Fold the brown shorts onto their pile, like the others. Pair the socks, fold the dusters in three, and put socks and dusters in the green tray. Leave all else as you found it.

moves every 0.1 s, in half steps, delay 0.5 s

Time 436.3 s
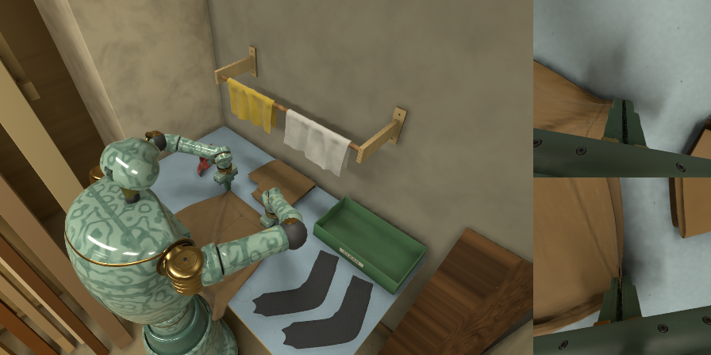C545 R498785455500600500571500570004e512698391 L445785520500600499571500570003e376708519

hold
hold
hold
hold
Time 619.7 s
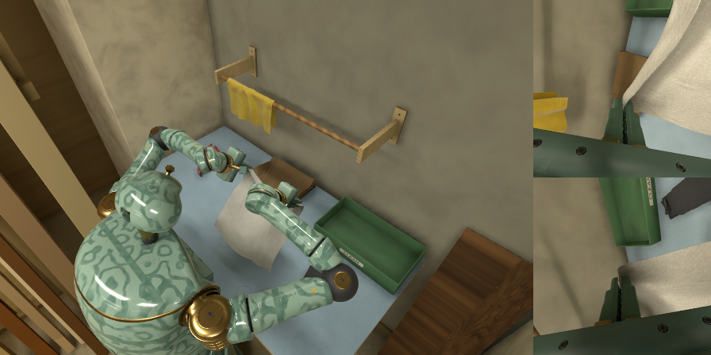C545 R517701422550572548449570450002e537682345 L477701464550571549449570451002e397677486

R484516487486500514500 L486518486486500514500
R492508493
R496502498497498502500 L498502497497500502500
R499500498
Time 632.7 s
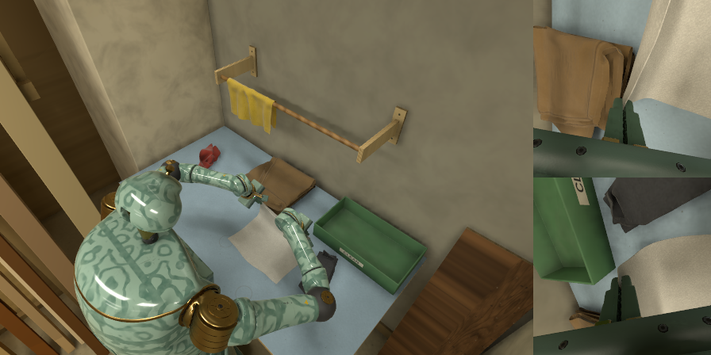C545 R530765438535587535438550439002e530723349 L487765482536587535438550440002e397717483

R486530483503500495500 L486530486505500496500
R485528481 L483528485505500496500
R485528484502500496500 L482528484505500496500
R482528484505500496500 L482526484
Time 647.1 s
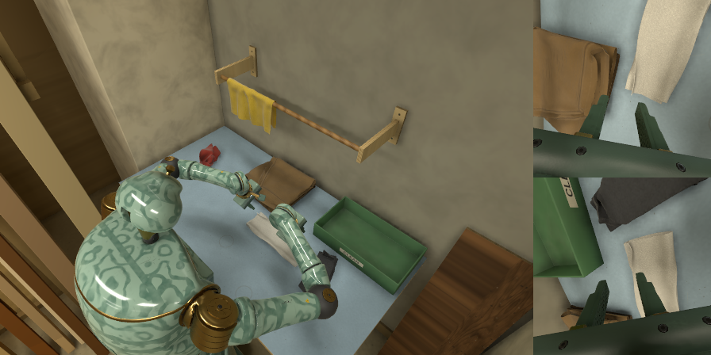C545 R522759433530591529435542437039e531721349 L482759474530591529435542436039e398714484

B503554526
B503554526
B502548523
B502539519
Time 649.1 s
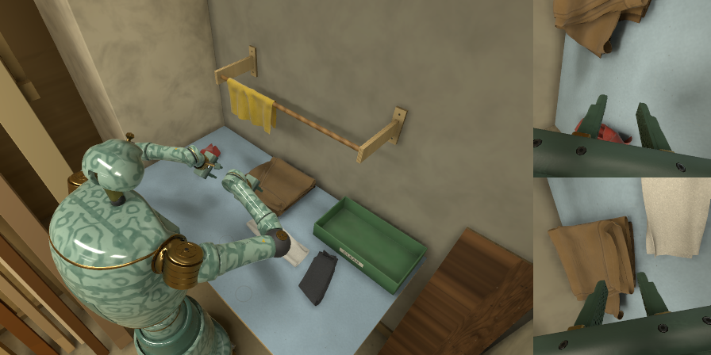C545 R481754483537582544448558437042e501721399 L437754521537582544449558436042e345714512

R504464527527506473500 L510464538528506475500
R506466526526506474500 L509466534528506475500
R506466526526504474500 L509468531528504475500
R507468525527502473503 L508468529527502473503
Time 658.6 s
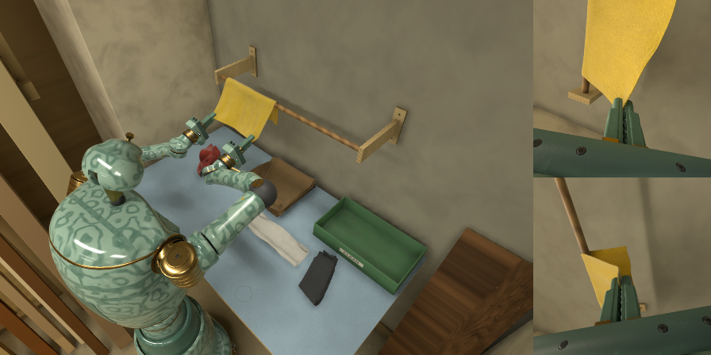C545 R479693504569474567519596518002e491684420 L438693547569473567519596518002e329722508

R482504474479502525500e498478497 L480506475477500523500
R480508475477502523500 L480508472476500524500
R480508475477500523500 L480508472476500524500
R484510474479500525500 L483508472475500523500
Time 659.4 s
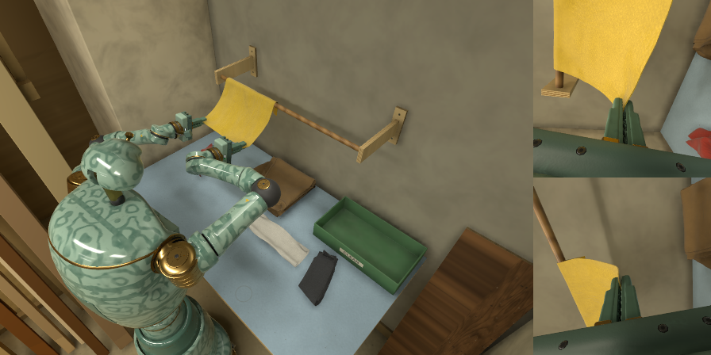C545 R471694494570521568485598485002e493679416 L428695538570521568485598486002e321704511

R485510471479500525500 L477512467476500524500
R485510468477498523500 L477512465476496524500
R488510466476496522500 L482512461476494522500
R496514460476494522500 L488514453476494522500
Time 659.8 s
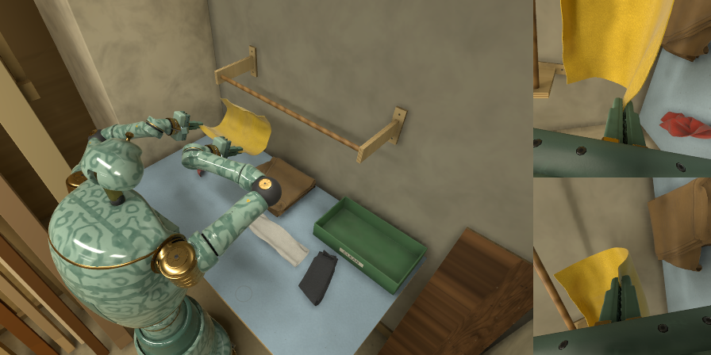C545 R467697489564544563469590469002e494676415 L424697532564544563469590469002e323698512

R502516455477492523500 L493516447476492522500
R509518450477490523500 L500516439476490522500
R514520443476490522500 L505518432476490522500
R518522439475492520500e532520457 L508520427476492522500
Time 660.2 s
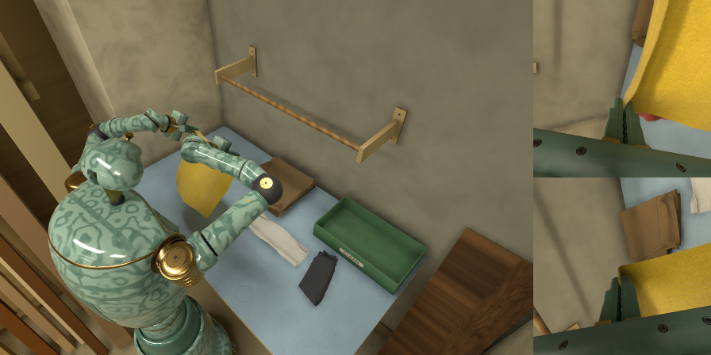C545 R464699482555564554455577455002e495672412 L420699525555564554455577455002e325692513

R521522437478492520500 L509520424475492520500
R520518448481494518500 L509516434480492516500
R516512459484494512500 L509512450484494512500
R507506477 L503508472
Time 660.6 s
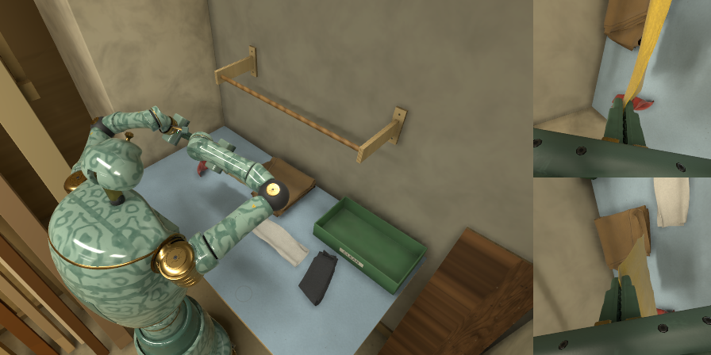C545 R464702473540580545447560440002e500672406 L418703514541580545447560440002e332683514

R499502493497500502500 L500502490497500502500
R498500501
R500500500500500500500
hold
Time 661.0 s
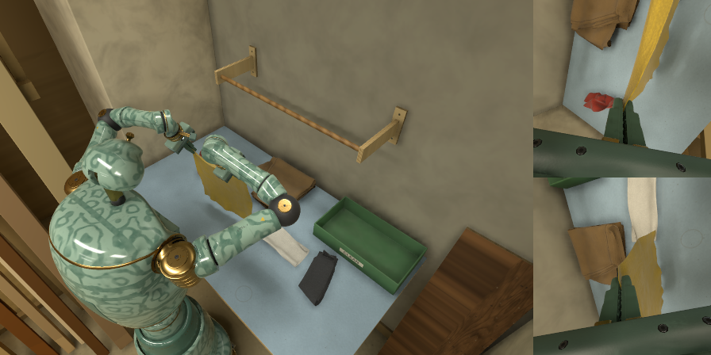C545 R469707461526591533444542429002e507677396 L420707499526591533444542429002e342674513

R499498498
hold
B497497498
B492491495
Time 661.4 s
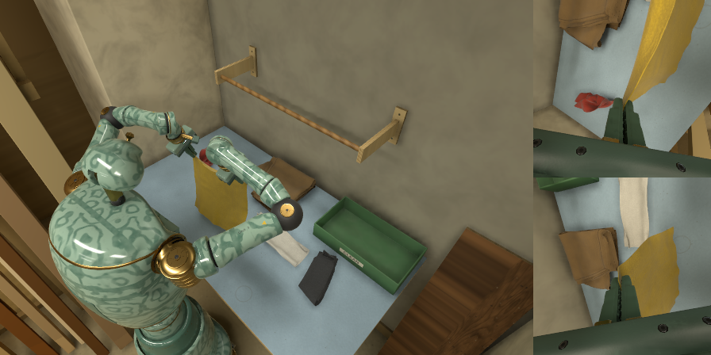C545 R470708458523593530443537427002e508677393 L420708496523593530444537426002e345673513

B485484492
B479478489
B474473486
B471469484
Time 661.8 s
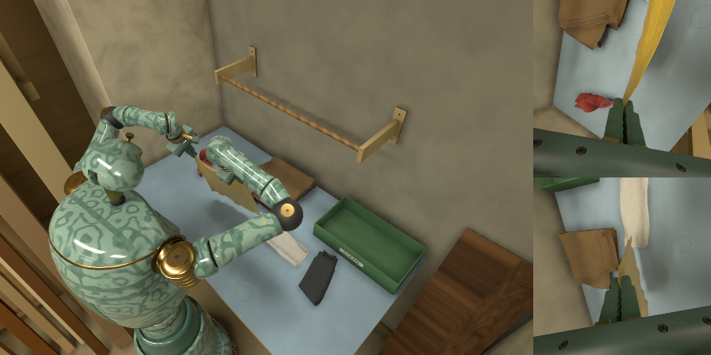C545 R470708458523593530444538426002e508677393 L420708496523593530444538426002e345673512

B468466482
B466464481
B465464481
L499498498 B467465482
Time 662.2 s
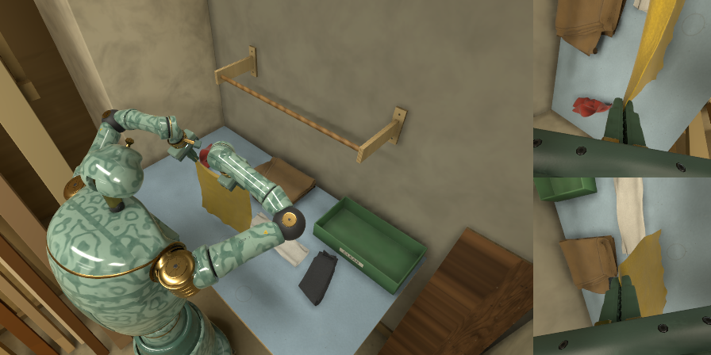C545 R473708448524593529442537428002e509677382 L424708487523593529442537428002e349673505

B470468483
R500500503 B473472485
B478477488
B484482491
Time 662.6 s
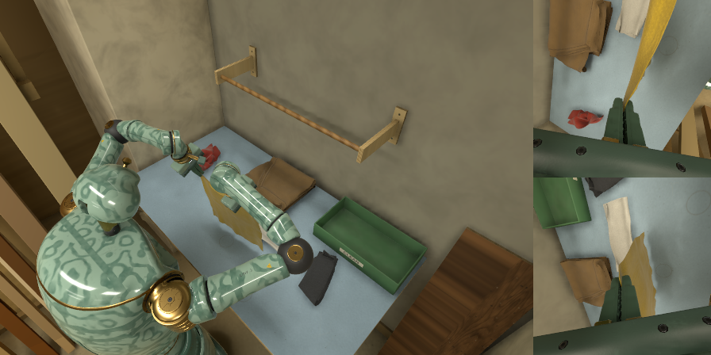C545 R479708424525593528438538431002e512677356 L432708465525593528438537431002e358673487

B490489494
hold
hold
hold
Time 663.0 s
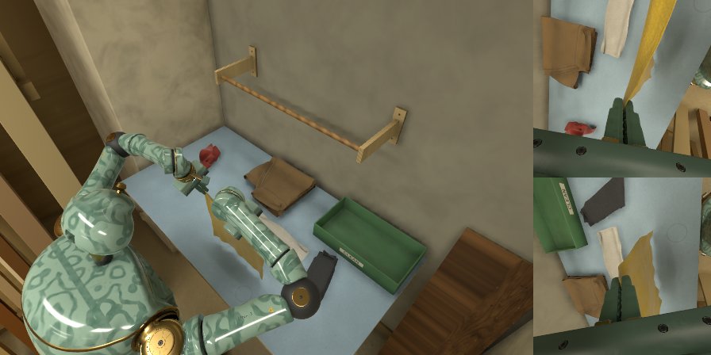C545 R483708399526593527435538434002e513677331 L439708443526593527435538434002e366673469

hold
hold
hold
hold
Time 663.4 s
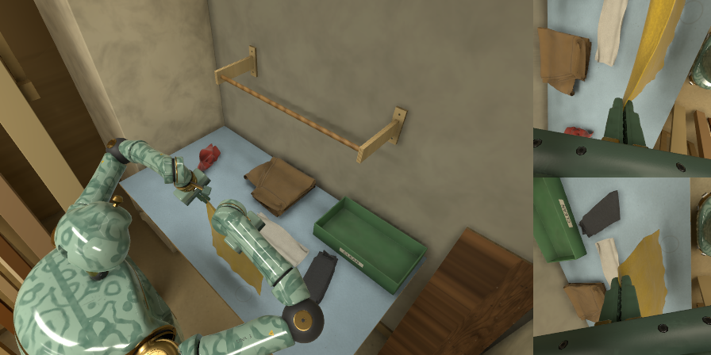C545 R485708390527593527434538435002e513677321 L441708435527593527434538435002e369673463

hold
hold
hold
hold
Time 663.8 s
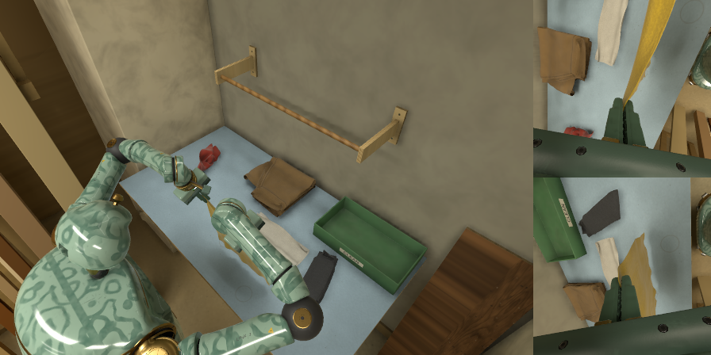C545 R484708391527593526434538435002e513677322 L441708435527593526434538435002e369673463

hold
hold
hold
hold
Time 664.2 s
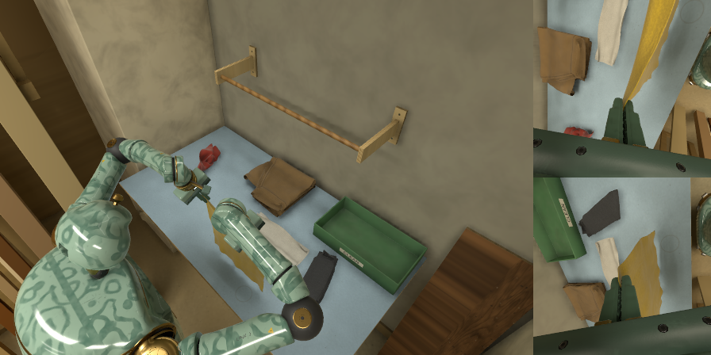C545 R484708391527593526434538435002e513677321 L441708435527593526434538435002e369673463

hold
R495502497 L495502497
R490504490498500501500 L490504490498500501500
R486506486497500502500 L484506487497500502500
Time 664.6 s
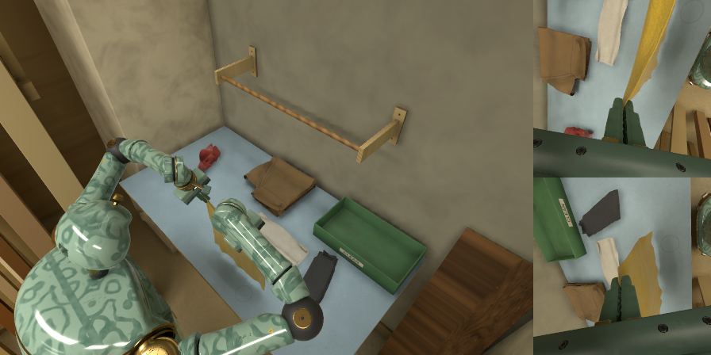C545 R484708391527593526434538435002e513677321 L441708435527593526434538435002e369673463

R483508482495500504500 L482508484497500505500
R481510482497500505500 L481510482497500505500
R481508482497500505500 L481508482495500504500
R479508481495500504500 L481508482495500504500
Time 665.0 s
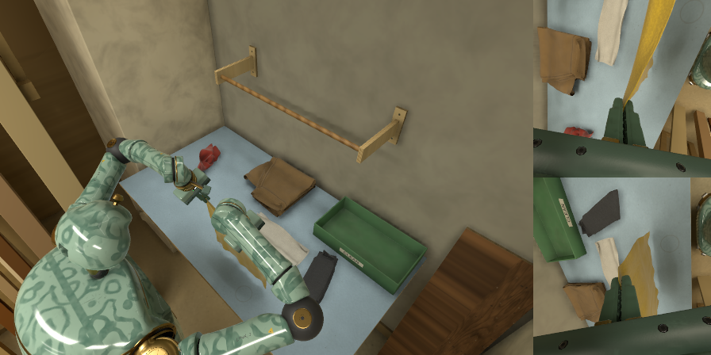C545 R484708391527593526434537435002e513677321 L440708435527593526434537435002e368673463

R479508481495500504500 L479508481495500504500
R481510482495500504500 L479510481495500504500
R481510482497500505500 L481510482495500504500
R481508482497500505500 L481510482495500507500
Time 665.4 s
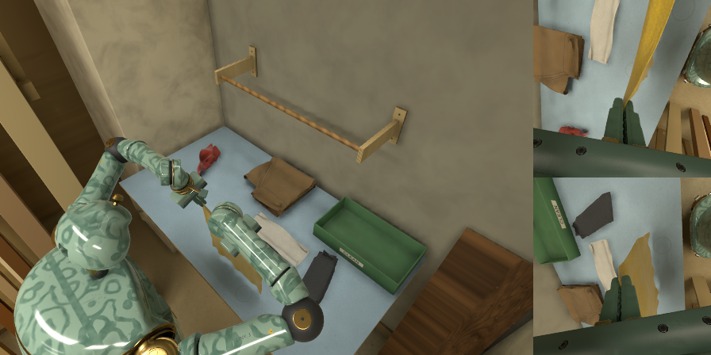C545 R480710387524594524433534434002e513676320 L437710432524594524433534434002e367672463

R481508482495500504500 L481508482
R481510482495500504500 L481508482495500504500
R481508482495500504500 L481508482495500504500
R483506485 L483508485495500504500
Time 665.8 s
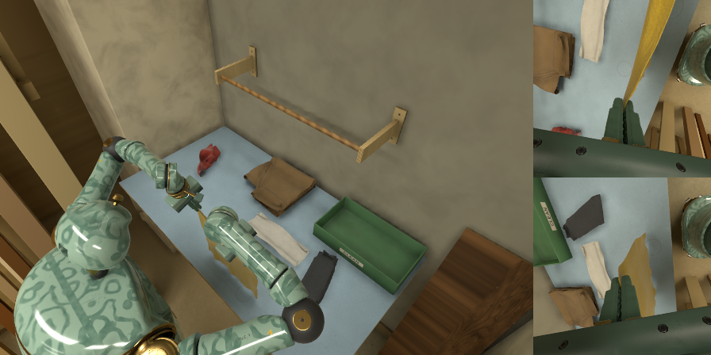C545 R477712384522595521432531433002e513675320 L433712428522595521432531433002e366672463

R490504490498500504500 L490506490
R493504495e500508503 L493502495
Re501510504
hold
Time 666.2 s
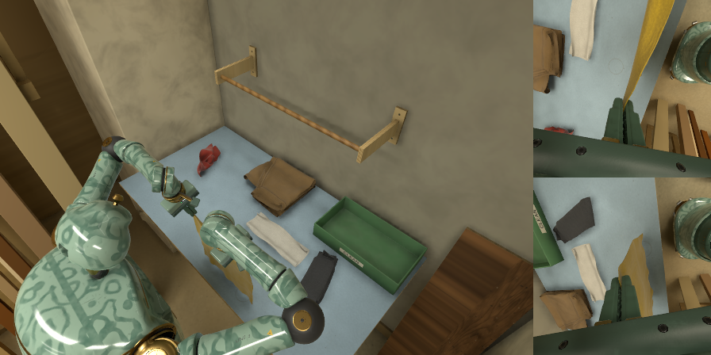C545 R472714379519597518431526432002e513675319 L428714424519597518431526432002e365671463

hold
hold
hold
R500500497
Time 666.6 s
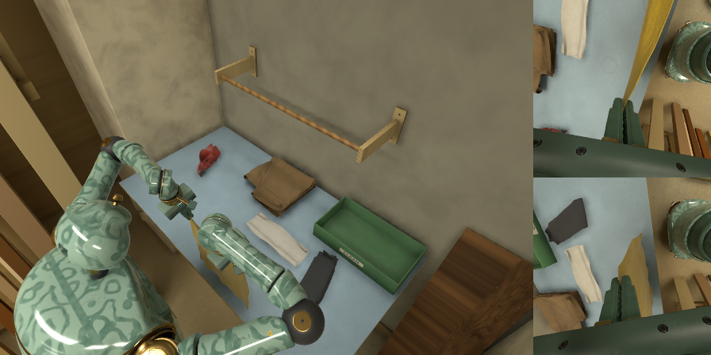C545 R471715378517597517431524432002e513675319 L427716423518597517431524432002e365671463

R499500496 L499500498
hold
R499498498
hold
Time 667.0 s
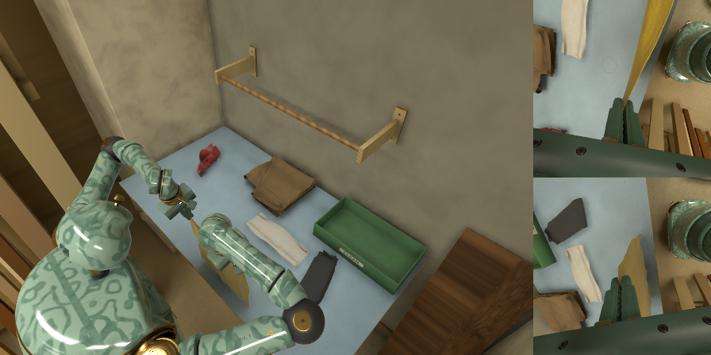C545 R471715378517597517431524432002e513676319 L427715423518597517431524432002e365671463

hold
hold
hold
hold
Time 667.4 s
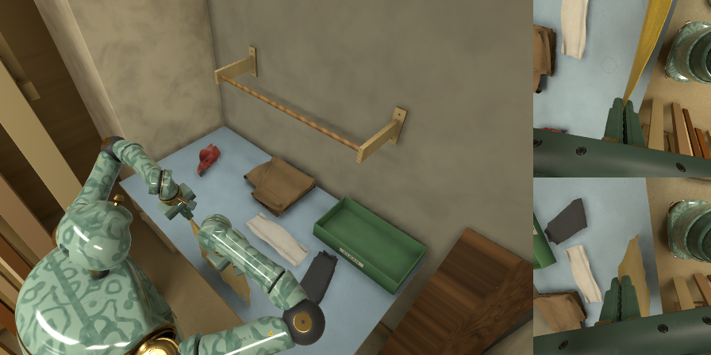C545 R471716377517597517431524432002e513676319 L426716422518597517431524432002e365671463

R507506505 L507506505
R514516512 L513516513
R521526519500500497500 L521524519
R524530524 L524530524502500499500
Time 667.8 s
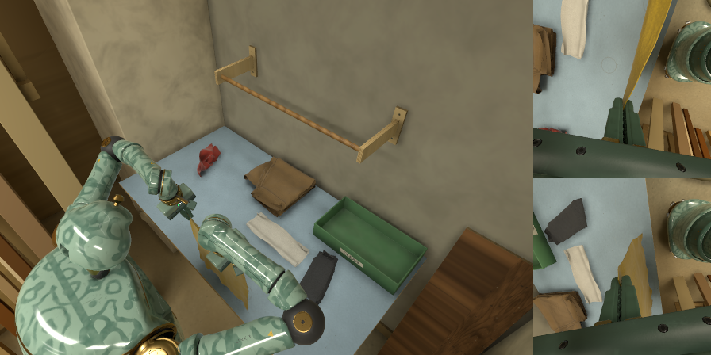C545 R471715377517597517431524432002e513676319 L426716422518597517431524432002e365671463

R526534526503500495500 L526534526505500496500
R526536523506500495500 L524536524506500495500
R526536523506500495500 L524536524506500495500e505542506
R526536523503500495500 L524536524505500493500e505546503
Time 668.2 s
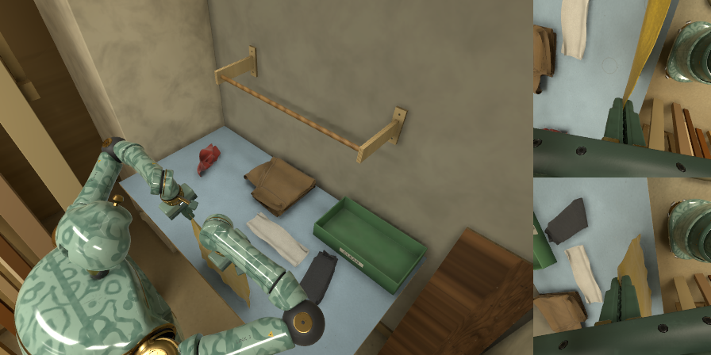C545 R473718379517597517431524432002e514679320 L428718424517597517431524432002e366674464

R526536523503500495500 L524536524503500495500
R526536523505500493500e500548503 L523536525505500496500
R526534523506500495500 L524534524505500496500
R526536523505500496500 L524534524506500495500
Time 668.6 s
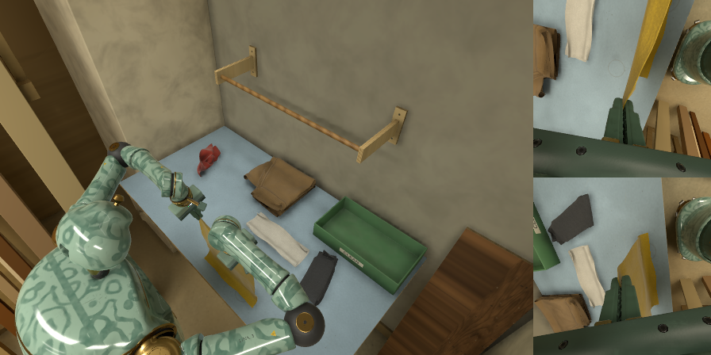C545 R477724384520596519432527432002e514685320 L433724429519596519431527432002e367680465

R526536523503502495500 L524534524506500495500
R526534523505500493500 L524536524503500495500
R527534524505500493500 L524536524503500495500
R527534524506500495500 L524534524506502495500
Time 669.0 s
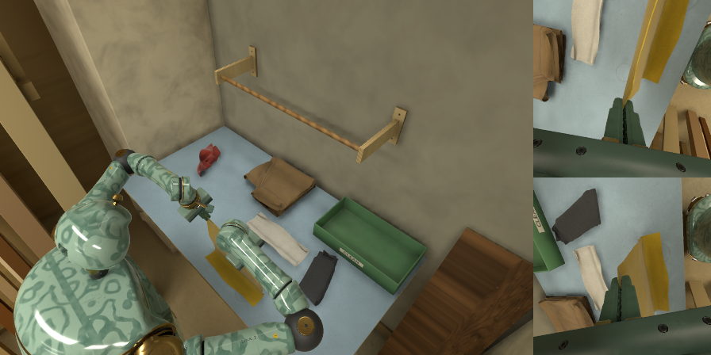C545 R483732389523595522432532433002e514694321 L439732435522595522432531433002e368688465

R526534523506500495500 L524534524506502495500
R526534523505500493500e488542502 L526534526506500495500
R527534524505500493500 L526534526505500493500
R527534524505500493500 L524534527505500493500
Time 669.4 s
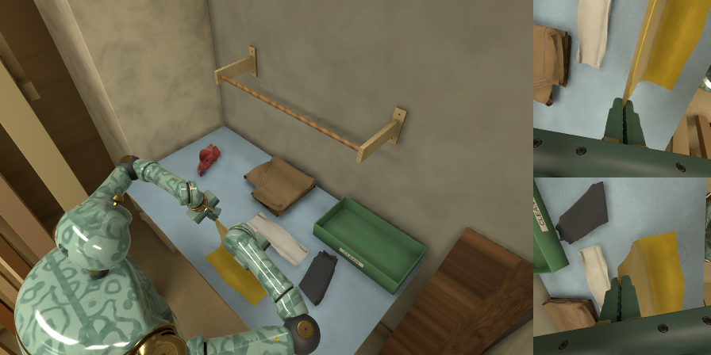C545 R488740395526593525433536435002e513703321 L444740440526593525434536434002e369696465

R526534523505500493500 L524534527508500494500
R526534523505500493500 L524534524506500495500
R527534524506500495500 L524534524506500495500
R527534524505500496500 L524532527
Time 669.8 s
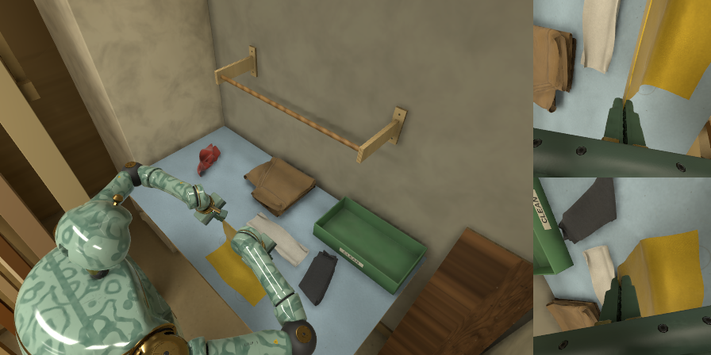C545 R494747400529591528435541436002e512711322 L450747445529592528434540436002e370703464

R527532524503500495500 L524532527505500496500
R526532523503500495500 L524532524
R522526518 L519526521503500498500
R517518512503500498500 L514518514503500498500
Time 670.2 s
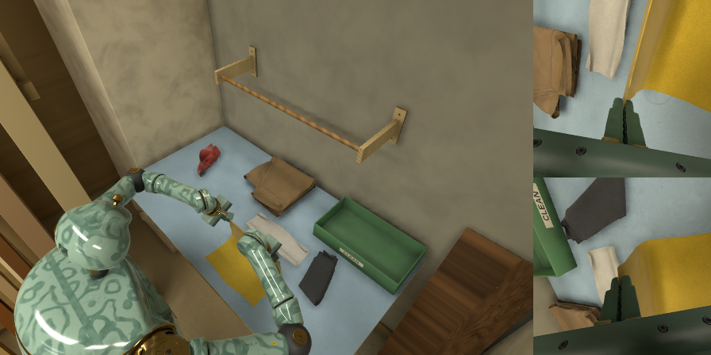C545 R500756406533589532437546437002e509720322 L456756451533589532436546438002e371710462

R509506505 L507508509
R504500502
hold
hold
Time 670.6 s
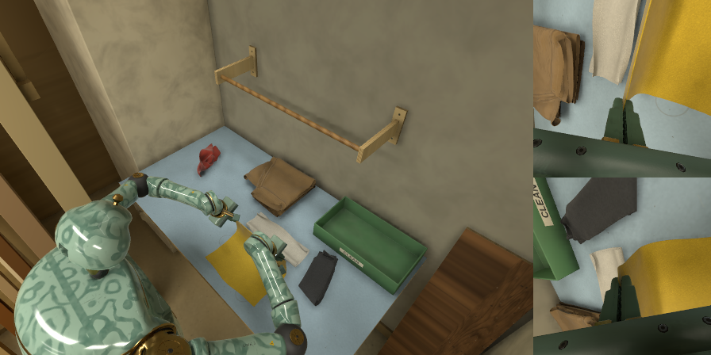C545 R505762411535587534438549438002e507723323 L461762456535588534437548439002e373714461

hold
R499506498 L497506500
R499514498502502499500 L497516500502500499500
R500524497503502498500 L500524500502500496500
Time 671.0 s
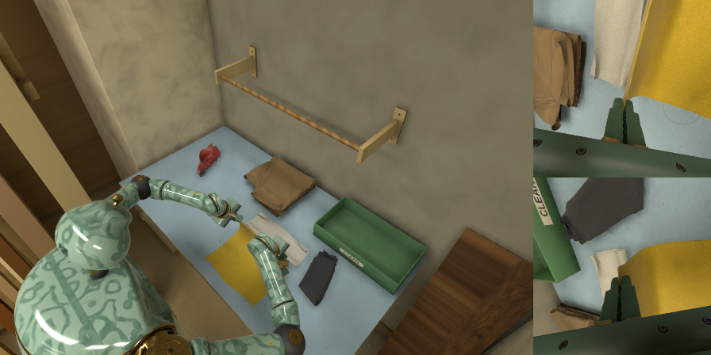C545 R507765413536587535439550439002e506724324 L463765458536587535438550440002e374716460

R500530497503500495500 L500530500503498495500
R499532498503500495500 L497530500505498496500
R496530495505500496500 L495530497505500496500
R490528490505500496500 L489528493505500496500
R486528486 L484528487505500496500
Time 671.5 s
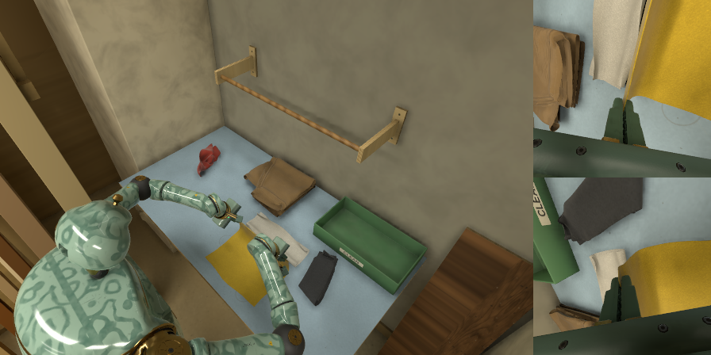C545 R507767413536586535438550439002e506725324 L463767458536587535438550440002e374717460

R483526482502500496500 L482526484505500496500
R482526481503500495500 L479526481503500498500
R481522479 L479524481503500498500
R481522479 L478522482
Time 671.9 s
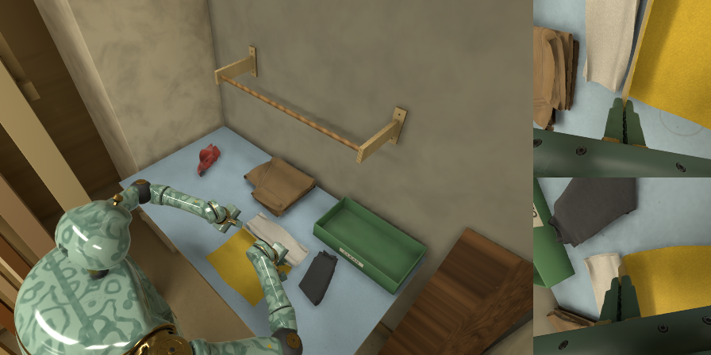C545 R507774413538584537440554441002e504729322 L463774458538585537440553441002e373721458

R479520481 L478520482
R478520479 L478518482
R482514481 L482514484
R488510484 L486510486
